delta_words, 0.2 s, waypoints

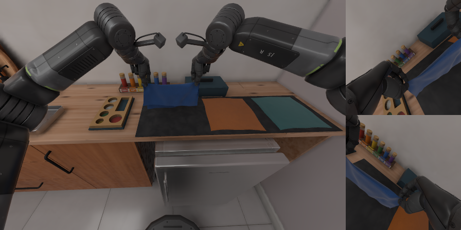R 99 232 452, 0 100 0, -12 0 99, 0, tips 17 38 123, 22 52 124, 7 48 126, -10 43 56, -22 42 51. L -115 232 444, -1 100 0, -7 0 -100, 0, tips 19 -40 122, 23 -53 124, 5 -42 123, -10 -43 56, -22 -42 51. Base. Head 0 36. Camera 414, 0 68 73, 100 0 0

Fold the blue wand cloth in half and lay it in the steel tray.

R up 2 away 2t502525489i498489495m497485491r499500500l501499500 L up 2 away 2t499482492i498510496m499508494r500501500l501500500 B500500500 E501500
